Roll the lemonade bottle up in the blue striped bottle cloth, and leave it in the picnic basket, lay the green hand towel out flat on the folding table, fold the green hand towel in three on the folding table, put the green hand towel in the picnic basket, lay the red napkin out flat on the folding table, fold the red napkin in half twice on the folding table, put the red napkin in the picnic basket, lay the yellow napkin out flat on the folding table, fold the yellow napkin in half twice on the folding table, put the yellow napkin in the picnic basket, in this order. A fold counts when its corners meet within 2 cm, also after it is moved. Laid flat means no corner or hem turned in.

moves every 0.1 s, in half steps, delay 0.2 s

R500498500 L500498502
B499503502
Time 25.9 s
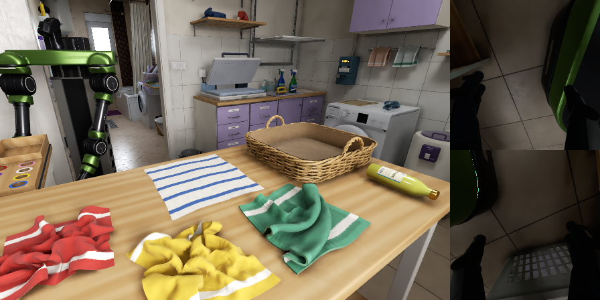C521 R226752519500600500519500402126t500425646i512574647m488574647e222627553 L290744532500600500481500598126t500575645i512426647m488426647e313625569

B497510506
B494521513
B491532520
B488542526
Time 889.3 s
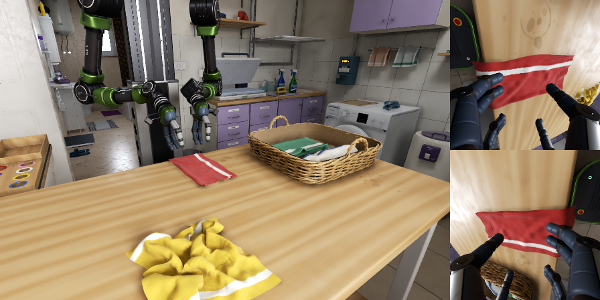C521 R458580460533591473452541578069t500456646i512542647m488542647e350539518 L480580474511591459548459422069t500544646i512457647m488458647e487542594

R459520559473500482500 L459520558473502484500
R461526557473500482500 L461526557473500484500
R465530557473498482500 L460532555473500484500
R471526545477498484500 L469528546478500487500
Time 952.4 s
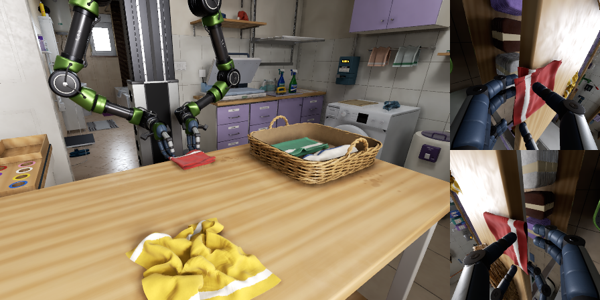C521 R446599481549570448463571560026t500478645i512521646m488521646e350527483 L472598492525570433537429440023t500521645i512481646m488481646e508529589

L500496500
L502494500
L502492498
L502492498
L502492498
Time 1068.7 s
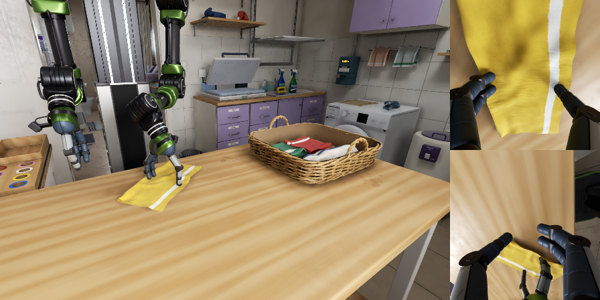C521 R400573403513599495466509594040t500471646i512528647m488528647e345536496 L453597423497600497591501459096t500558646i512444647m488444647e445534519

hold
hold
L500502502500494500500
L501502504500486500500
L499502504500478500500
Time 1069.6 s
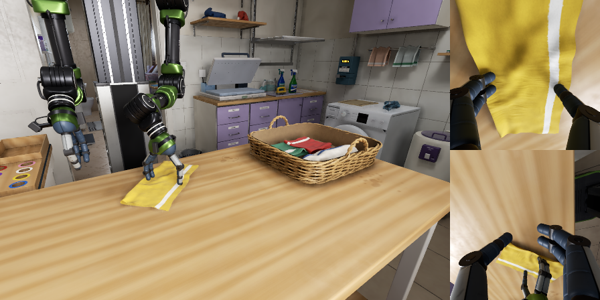C521 R400573403513599495466509594040t500471646i512528647m488528647e345536496 L453597424498600497595501469096t500557646i512444647m488444647e444533517

L501502504500468500500t500499499i500500499
L501502504500468500500
L501502504500468500500
L500500502500470500500
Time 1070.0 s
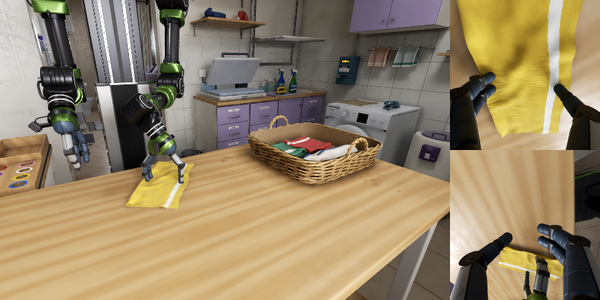C521 R400573403513599495466509594040t500471646i512528647m488528647e345536496 L453597424498600496599501484096t500557646i512444647m488444647e444533514

L500500502500470500500
L500502502500470500500t500500501i500500501
L501502504500470500500t500501501
L501502504500470500500
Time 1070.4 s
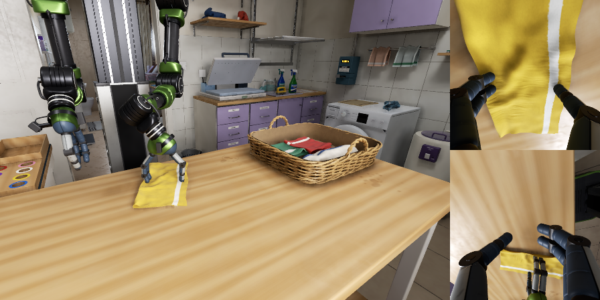C521 R400573403513599495466509594040t500471646i512528647m488528647e345536496 L453597424499600496600501501095t500556645i512444646m488444647e444532512

L501502504500470500500
L501502504500468502500
L501502504500468502500
L501502504500468500500
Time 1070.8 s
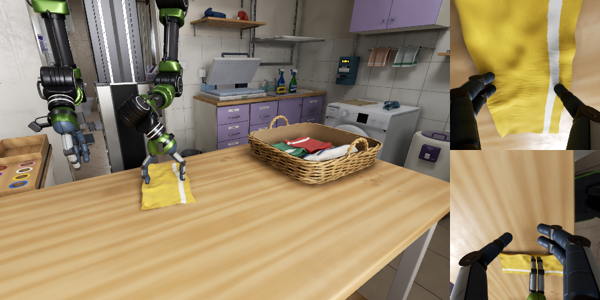C521 R400573403513599495466509594040t500471646i512528647m488528647e345536496 L453597424500600496599501517097t500558646i512443646m488444646e443531509

L501502504500470500500
L501502504500474500500t500499500
hold
hold
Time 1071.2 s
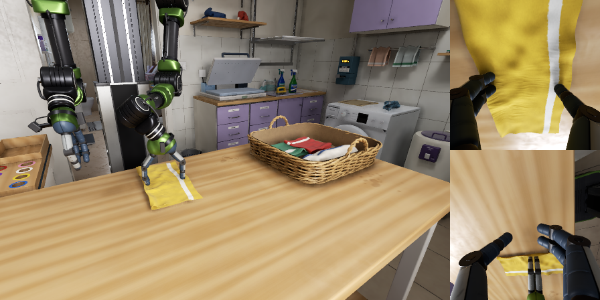C521 R400573403513599495466509594040t500471646i512528647m488528647e345536496 L453597424501600496594501533097t500558646i512444647m488444646e443530506

hold
hold
L500502502500502500500i500501501
hold
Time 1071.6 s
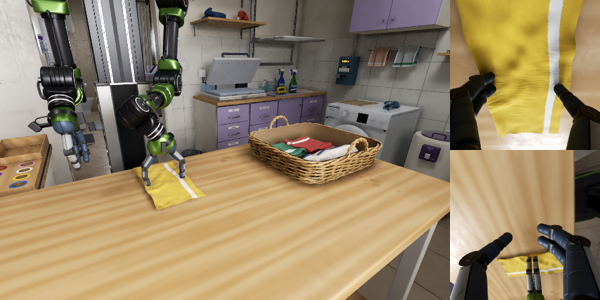C521 R400573403513599495466509594040t500471646i512528647m488528647e345536496 L453597424501600496592501540096t500557645i512444646m488444646e443529505

L500502502500506500500
hold
hold
hold
L500502502500502500500i500501500
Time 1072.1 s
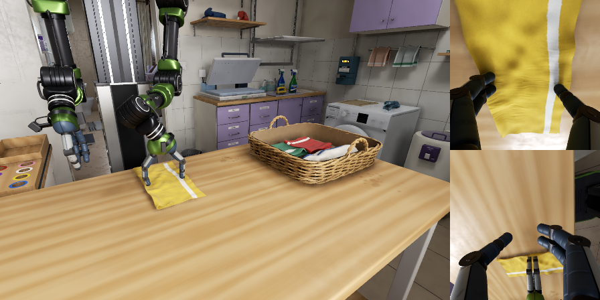C521 R400573403513599495466509594040t500471646i512528647m488528647e345536496 L453597424500600496592501538096t500557645i512444647m488444646e443529505

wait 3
L500492502
L501484504i500501500
L501478504
L500474502
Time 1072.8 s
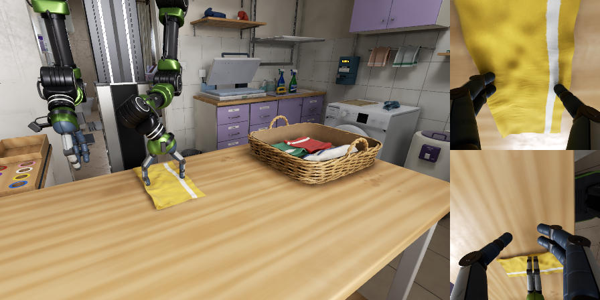C521 R400573403513599495466509594040t500471646i512528647m488528647e345536496 L453597424500600496593501537096t500557645i512444647m488444646e443529505

L498480502i500499500
hold
hold
L500498502
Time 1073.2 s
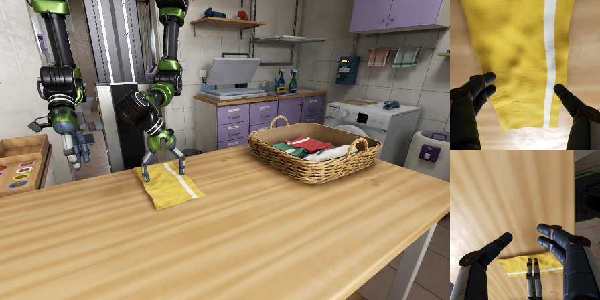C521 R400573403513599495466509594040t500471646i512528647m488528647e345536496 L453594424500600496593501537096t500557645i512444647m488444646e443530506

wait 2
R501498506t500492500i500508500m500508500 L501492504500512500500t500495500i500507500m500505500
R503500508498498498500t500484500i500517500m500517500 L501484506500524500500i500509500
R508500513t500483500i500518500m500518500 L504478510500536500500t500495500i500504500m500505500
R513502518498496498500 L504476513500540500500t500495500i500504500m500505500
